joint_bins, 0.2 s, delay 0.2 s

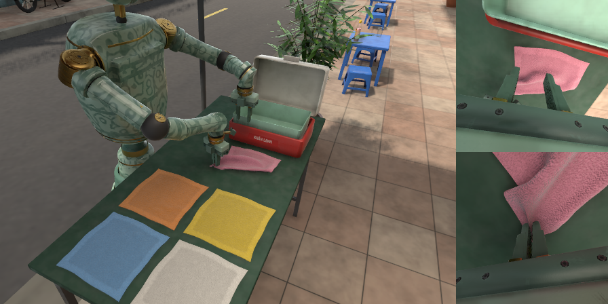R joints 65 1 -97 70 -142 87 -23, 418 45 15, 0 2 -100, 95 -30 0, 4. L joints 60 38 -58 101 109 -128 8, 472 206 174, 0 0 -100, 100 0 0, 40. Torso joints 373. Base. Camera 912 -913 854, -34 74 -59, 90 43 2

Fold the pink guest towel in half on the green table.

134 137 127 144 130 132 126 3 128 128 128 128 128 128 128 93 128 128 128 128
